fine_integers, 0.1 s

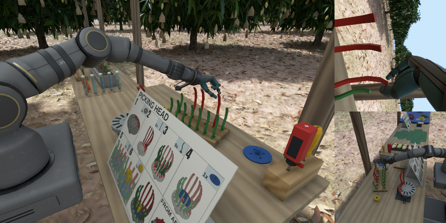R 751 93 187, 43 -52 -74, 90 28 33, 10, tips 13 23 104, 13 54 106, 6 37 62. Base. Camera 209 -437 479, 43 78 -46, 87 -49 0
75087,9271,18696,15471,18508,-1718,964,1251,2312,10430,1266,5385,10568,562,3686,6227,0,0,0

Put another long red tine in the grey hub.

75813,9374,17337,15470,18496,-1707,358,1251,2712,10430,1366,4785,10568,559,3699,6232,0,-1,-1
